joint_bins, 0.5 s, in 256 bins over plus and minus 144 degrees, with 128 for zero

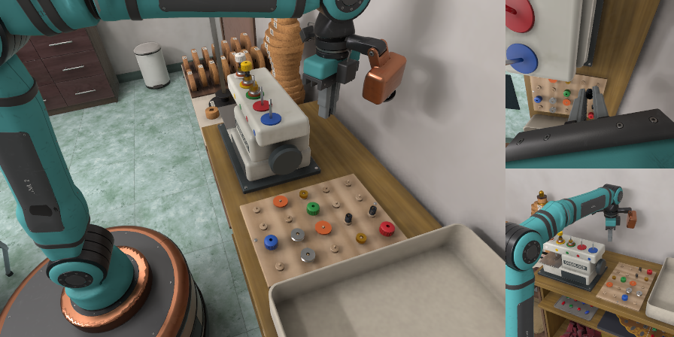R joints 20 6 91 0 83 60, 682 -224 186, 0 0 -100, 98 18 0, 12. Camera 300 -634 530, 32 67 -67, 87 -49 -8

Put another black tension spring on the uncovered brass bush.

124 124 130 128 130 115 0
